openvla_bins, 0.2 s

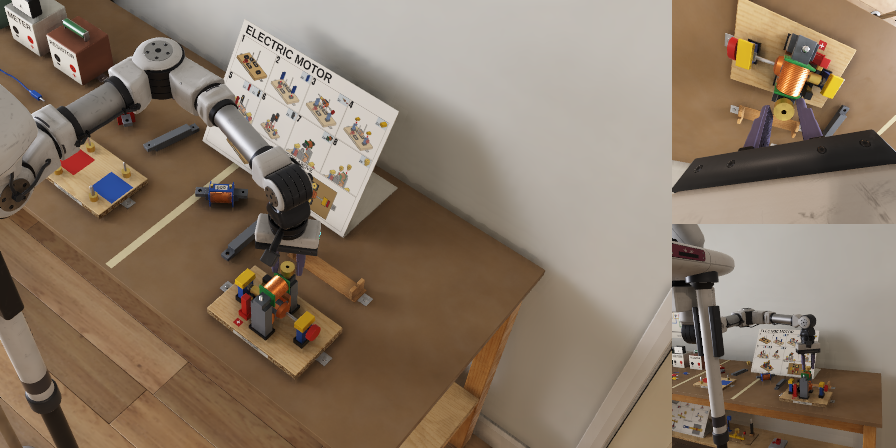R -90 79 1649, -5 62 78, -99 -12 3, 34. Base. Camera 2277, 5 -63 -77

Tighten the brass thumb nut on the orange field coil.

128 128 128 131 70 58 79 128 128 128
